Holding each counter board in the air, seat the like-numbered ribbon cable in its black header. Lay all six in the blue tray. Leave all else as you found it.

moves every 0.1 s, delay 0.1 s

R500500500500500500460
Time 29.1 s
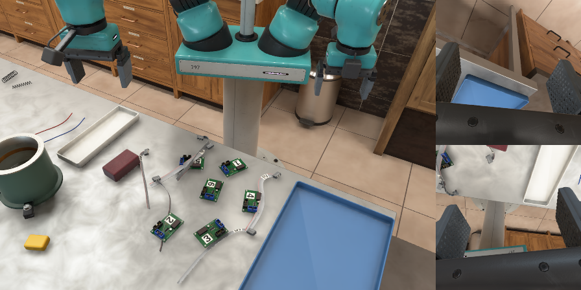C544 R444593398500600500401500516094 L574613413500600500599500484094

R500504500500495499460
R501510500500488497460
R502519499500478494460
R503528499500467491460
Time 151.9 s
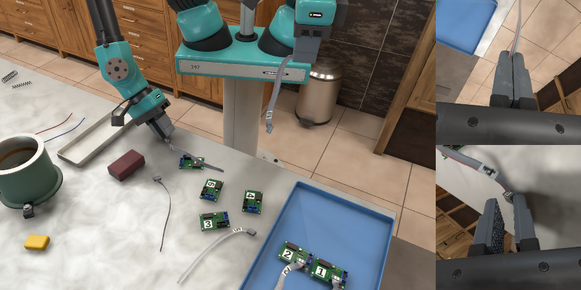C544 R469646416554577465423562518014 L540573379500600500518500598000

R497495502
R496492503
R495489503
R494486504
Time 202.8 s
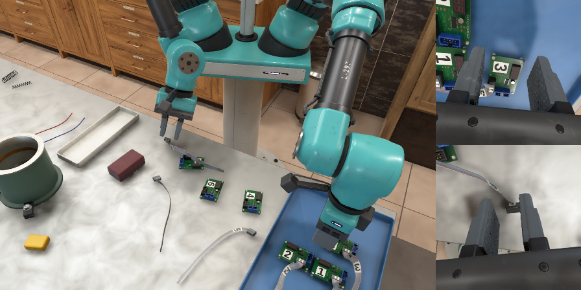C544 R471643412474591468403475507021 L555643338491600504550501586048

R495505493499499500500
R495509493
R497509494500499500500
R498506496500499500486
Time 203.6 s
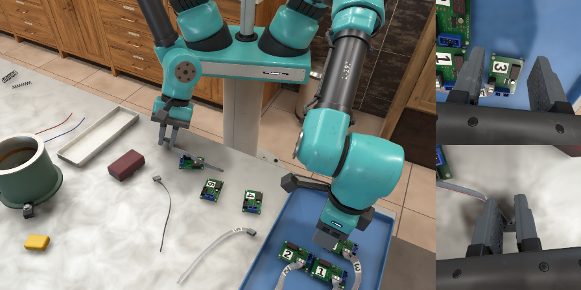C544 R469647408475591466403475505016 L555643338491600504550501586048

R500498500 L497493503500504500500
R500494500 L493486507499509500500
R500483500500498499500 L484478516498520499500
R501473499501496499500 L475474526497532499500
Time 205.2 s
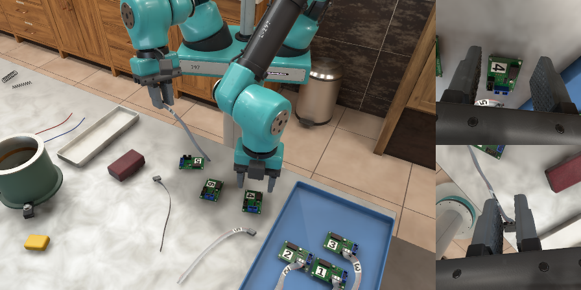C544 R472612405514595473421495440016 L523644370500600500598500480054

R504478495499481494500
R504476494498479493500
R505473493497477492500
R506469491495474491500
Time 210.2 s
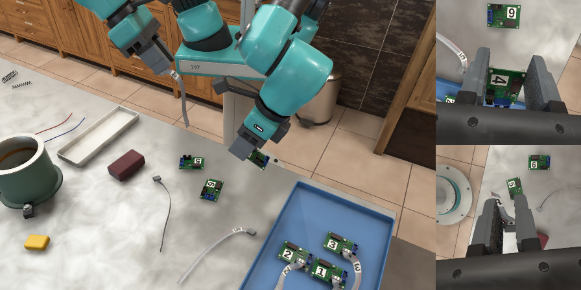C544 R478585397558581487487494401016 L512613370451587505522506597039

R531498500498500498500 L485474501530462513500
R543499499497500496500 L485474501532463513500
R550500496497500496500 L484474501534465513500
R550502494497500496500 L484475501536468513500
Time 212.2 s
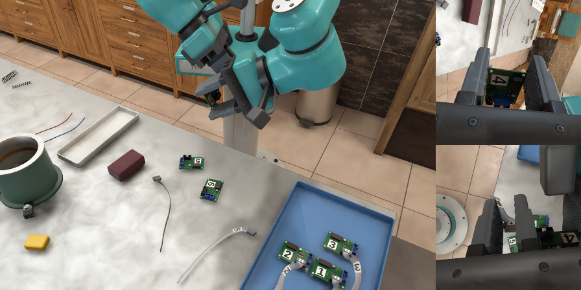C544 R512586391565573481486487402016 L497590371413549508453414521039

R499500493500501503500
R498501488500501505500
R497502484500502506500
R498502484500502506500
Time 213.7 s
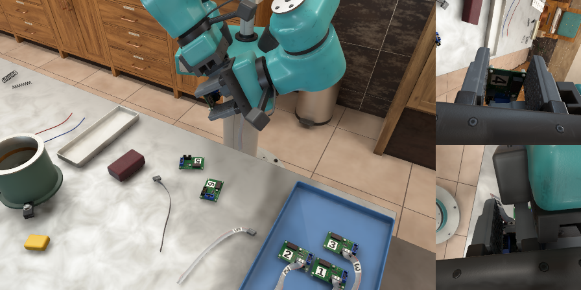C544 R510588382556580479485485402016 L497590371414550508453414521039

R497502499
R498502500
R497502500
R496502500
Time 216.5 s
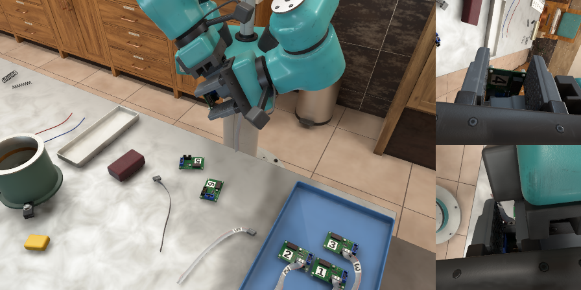C544 R509588382556580480484486402016 L497590371413549508453414521039

hold
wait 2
R500500501
R501500501499501499500
R501501501
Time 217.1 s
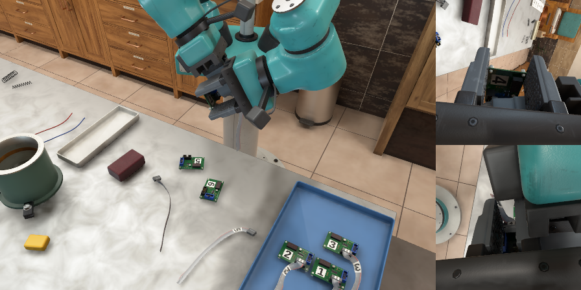C544 R509587382556580479484486402016 L497590371413549508453414521039

R500502501499500499500
R499502500499500499500
R499502500
R498502500
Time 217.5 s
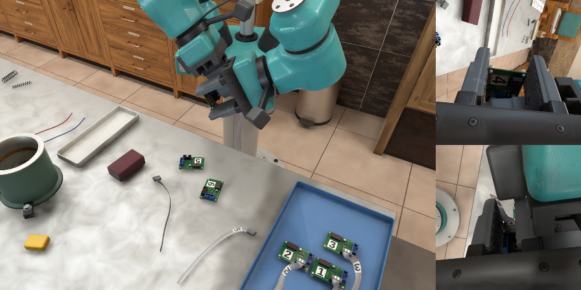C544 R509588382557579477483484403016 L497590371413549508453414521039

hold
R497501500500500499500
hold
hold
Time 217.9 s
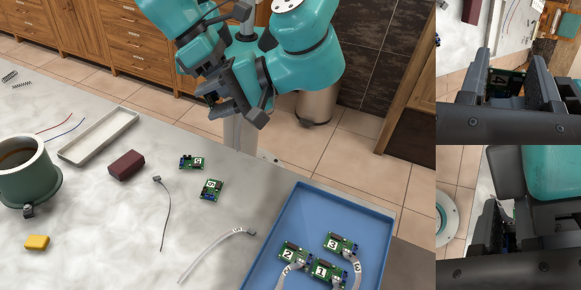C544 R509588382558578477483484403016 L497590371413549507453414521039

hold
R499501500
hold
R500501499
hold
R499501500500500501500
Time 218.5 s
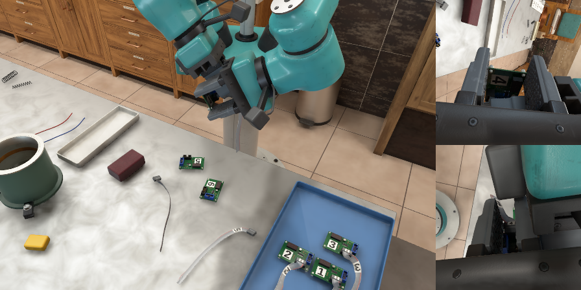C544 R509588382558578477483484403016 L497590371413549508453414521039

R499500500
R499500501
R498500501
hold
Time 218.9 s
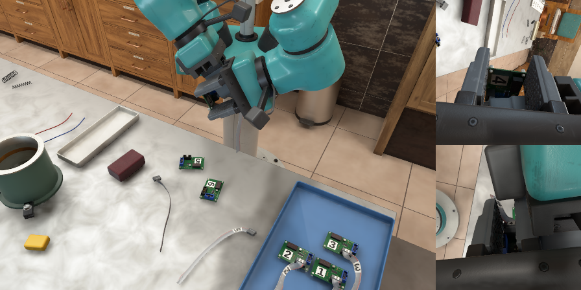C544 R509588382558578477483484403016 L497590371413549508453414521039

R498501500501500500500
hold
hold
hold
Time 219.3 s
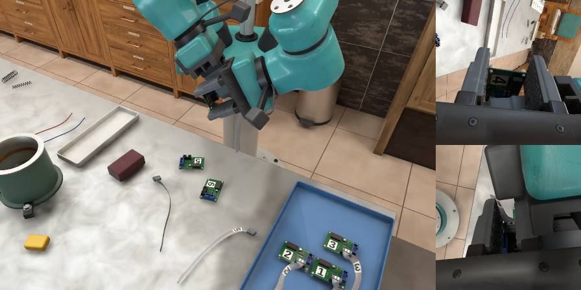C544 R509588382558578478484484403016 L497590371413549508453414521039

R500500500
R502499500501499501500
R503499499
R503500499501499500500
hold
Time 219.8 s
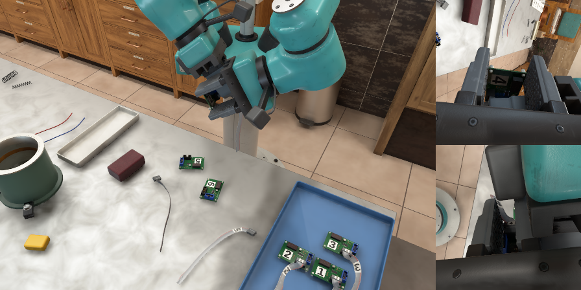C544 R510588382558579479485485402016 L497590371413549508453414521039

R501500500
hold
hold
hold
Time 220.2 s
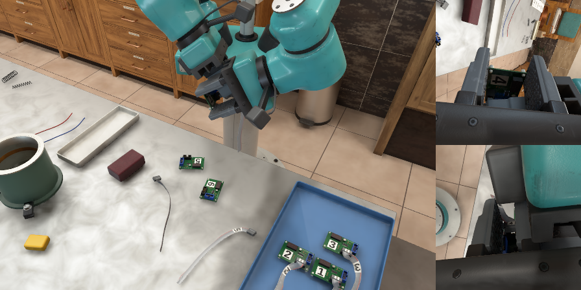C544 R510588382558579480485486402016 L497590371413549508453414521039

hold
hold
R499500500
R499501500
R498501500
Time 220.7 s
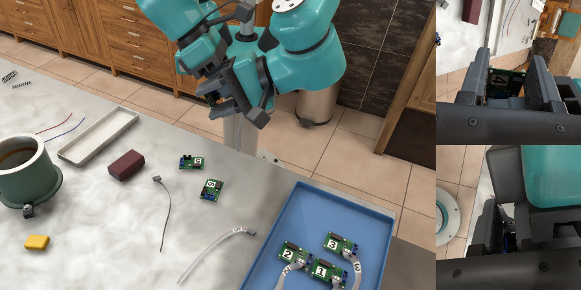C544 R510588382558579480485486402016 L497590371413549508453414521039

R498502500
R498501500
R498501500
R498501500
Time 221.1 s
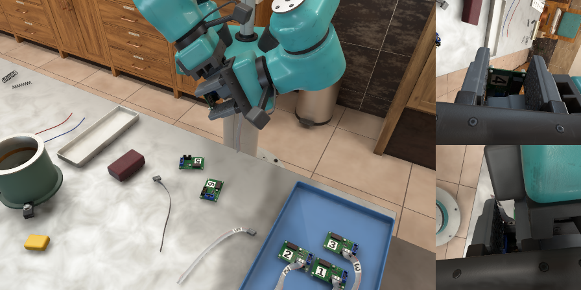C544 R509589382558579480485486402016 L497590371413549508453414521039

hold
hold
R499501500499500501510
R499501500499500501505
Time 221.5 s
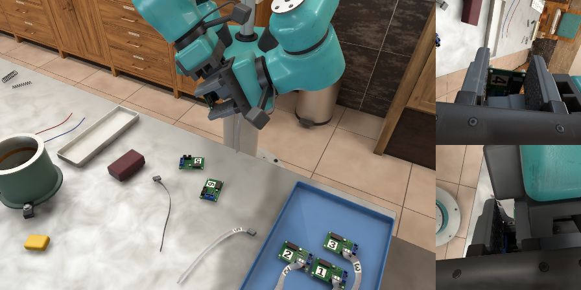C544 R509589382558579479485485402020 L497590371413549508453414521039

R500500500500500500500
L501500501500500500500
R499499499
R498496500
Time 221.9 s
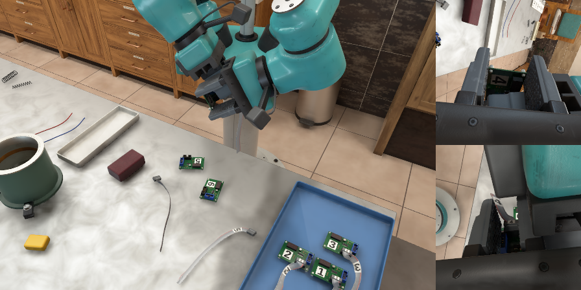C544 R509589382558579479485485402021 L497590371413550507453414520039

R496492502
R491483506501502500500
R488478509504506499515 L500500500
R488480510510516498500
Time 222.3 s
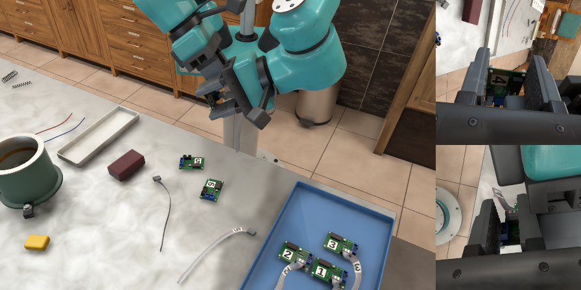C544 R505582384557579479480488403022 L497590371413549508453414520039

R490488508516526496500
R492494507519534495500
R493500505521538494500
R493502504522540493500
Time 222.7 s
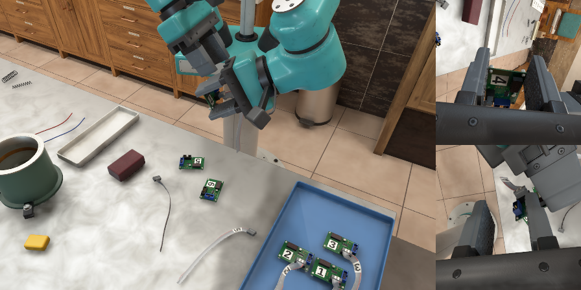C544 R502579387552582475438516423036 L497590371413549508453414520039

R493504502521541492500
R494504500519540492500
R495505499519540491500
R498509496516536492500
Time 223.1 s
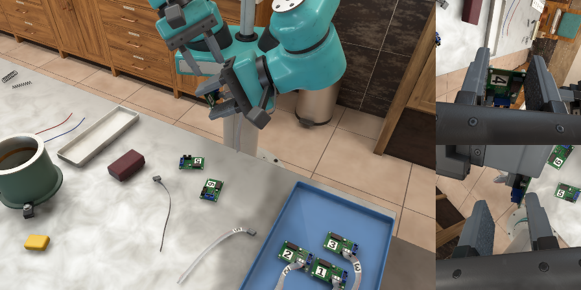C544 R499581388545584470411541482036 L497590371413549508453414520039

R502512493512529493500
R507518491508519495500
R511523489504509498500
R511522490
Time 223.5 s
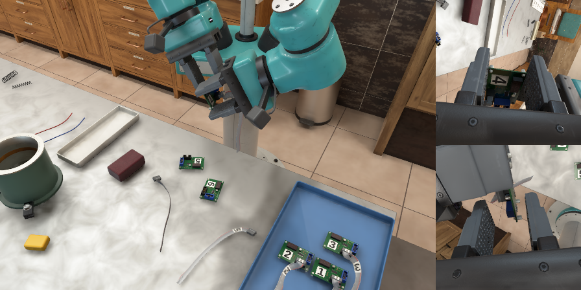C544 R501589384542585468413548515036 L497590371413550508453414520039

R508516494500500500471
R505509497
hold
hold
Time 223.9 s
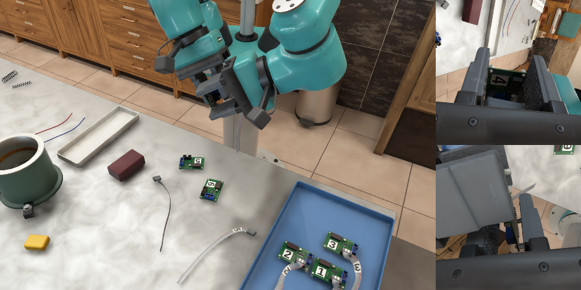C544 R503593382542585468413548515020 L497590371413549509453414521039

hold
hold
hold
hold
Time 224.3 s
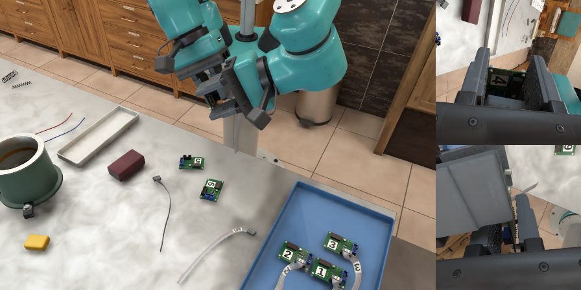C544 R503593382542585468414548514019 L497590371413549509453414521039

hold
hold
hold
hold
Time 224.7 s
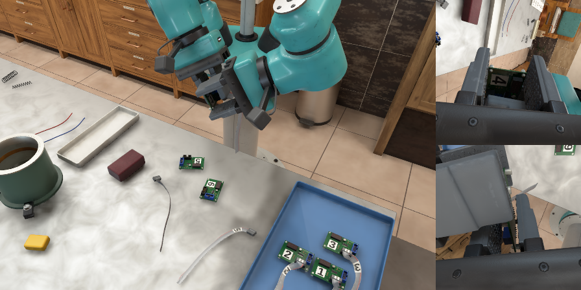C544 R503593382542585468414548514019 L497590371413549508453414521039

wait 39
R500501500501501500500
R499502500502503500500
hold
hold
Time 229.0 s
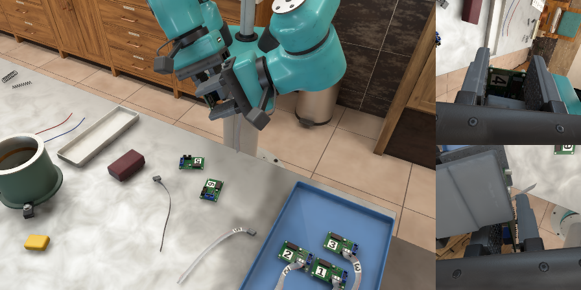C544 R503593382542585468414548516019 L497590371413549509453414521039

hold
hold
hold
hold
hold
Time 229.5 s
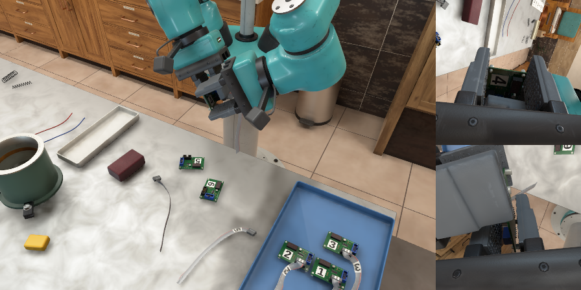C544 R503593382541585468414548516019 L497590371413549508453414521039

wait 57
R500502500501501500515
hold
hold
hold
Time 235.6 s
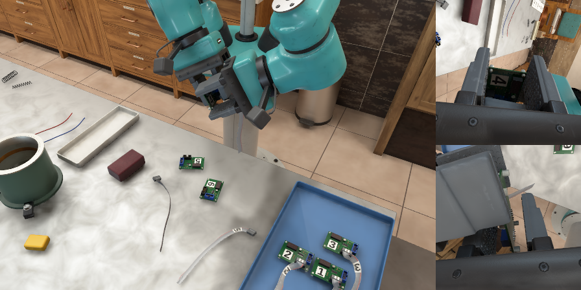C544 R503594382541585468414548517034 L497590371413550508453414521039

hold
R498496501
R496492502500499500500
R491485506499498501500
